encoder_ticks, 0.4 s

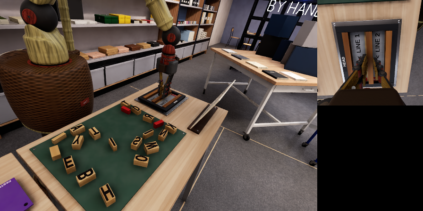R joints -15 22 32 91 0 35 121, 576 146 30, 0 0 -100, -96 28 0, 16. Torso joints 251. Base. Camera 745 -567 411, -21 82 -53, 94 32 12
1879,2294,2410,3087,2051,2447,3423,16,251,0,0,2048

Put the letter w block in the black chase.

1879,2293,2410,3087,2052,2446,3423,31,251,0,0,2048
